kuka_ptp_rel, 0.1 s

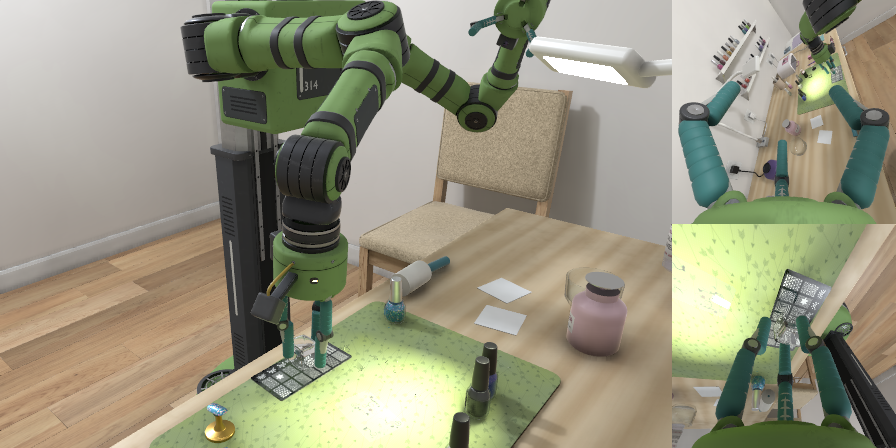R joints 96 -14 116 89 -101 -68 150, 457 -399 42, -7 1 -100, -65 -76 4, 35. L joints 41 36 -3 122 -78 73 -28, 443 91 393, 27 -95 -16, -95 -24 -20, 102. Torso joints 652. Camera 855 -799 433, -61 69 -38, 75 66 -1

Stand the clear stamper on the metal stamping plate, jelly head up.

R: PTP_REL {A1 -0.77, A2 0.53, A3 -0.36, A4 -1.99, A5 -1.27, A6 -1.31, A7 1.58}
R: GRIP(28.7)
